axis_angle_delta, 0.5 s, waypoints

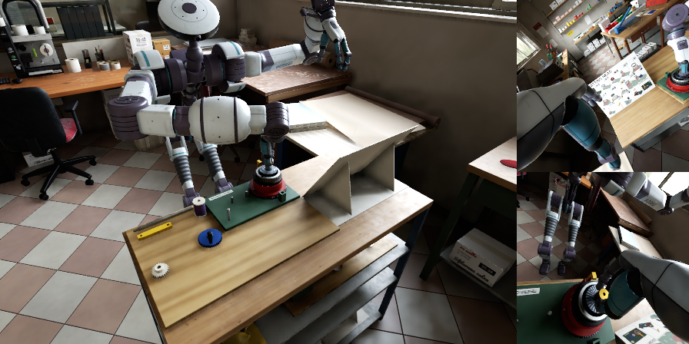R 660 71 150, 1 -1 -100, -86 52 -2, 18, tips 21 35 153, 34 73 154, 9 74 155. L 477 483 424, 0 0 -100, -100 0 0, 119, tips 21 14 152, 30 -130 154, 6 -130 154. Base. Camera 1467 -424 746, -72 41 -56, 49 87 0

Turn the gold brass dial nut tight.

right position: 0.1 -0.1 0.1; rotation: 0.03 0.00 -1.00 56.1; gripper: 0.3; thumb: 0.1 0.7 -0.1; index: -0.1 -0.5 -0.1; middle: 0.0 -0.6 -0.3
left position: 0.0 0.0 0.0; rotation: 0.91 0.37 0.21 0.1
base: 0.0 0.0 0.0
